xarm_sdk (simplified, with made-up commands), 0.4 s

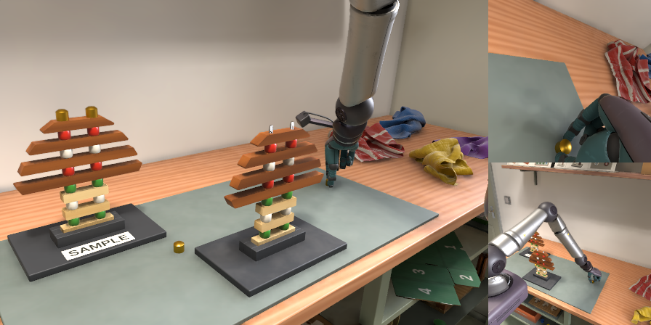R 607 -247 24, 0 0 -100, 70 -71 1, 6, tips 15 31 124, 16 60 125, 6 43 73, -10 40 65, -22 39 59. Base. Camera 29 537 394, 71 -62 -33, -64 -77 4
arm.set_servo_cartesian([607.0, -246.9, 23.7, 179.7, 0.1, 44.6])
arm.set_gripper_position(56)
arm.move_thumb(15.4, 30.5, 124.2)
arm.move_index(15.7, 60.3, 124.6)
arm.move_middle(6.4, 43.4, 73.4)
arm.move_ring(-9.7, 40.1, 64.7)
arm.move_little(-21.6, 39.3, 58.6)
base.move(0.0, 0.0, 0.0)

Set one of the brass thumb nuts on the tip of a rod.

arm.set_servo_cartesian([603.2, -242.5, 37.0, 180.2, 0.2, 44.6])
arm.set_gripper_position(0)
arm.move_thumb(16.4, 40.4, 121.6)
arm.move_index(16.8, 50.2, 121.5)
arm.move_middle(6.4, 43.4, 69.3)
arm.move_ring(-9.7, 40.0, 60.6)
arm.move_little(-20.7, 39.9, 54.7)
base.move(0.0, 0.1, 0.0)
